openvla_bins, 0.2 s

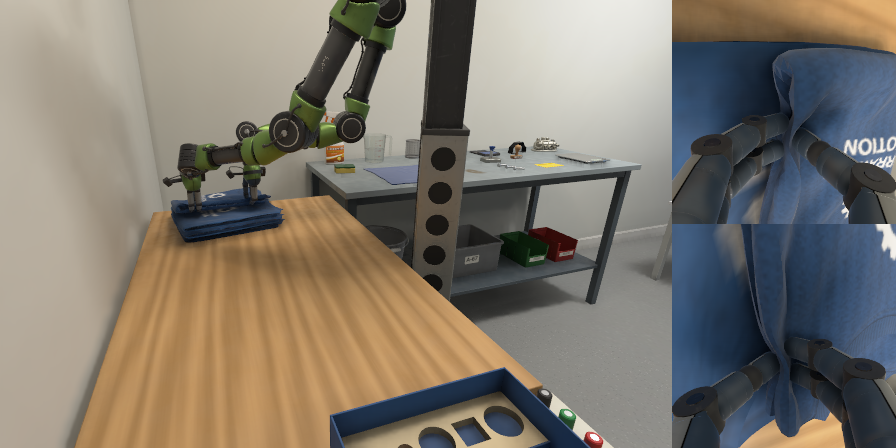R -306 -89 1384, -18 73 66, -40 -66 63, 3, tips 0 -11 145, 12 8 147, -12 9 147. L -481 -59 1307, -15 77 62, -40 -62 67, 1, tips 0 13 146, 12 -5 148, -12 -6 147. Base. Camera 1284, 0 -94 -35

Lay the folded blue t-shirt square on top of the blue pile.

128 126 127 128 128 128 0 128 128 128 128 128 128 128 128 128 128 126 127 128 128 128 0 128 128 128 128 128 128 128 128 128 128 128 128
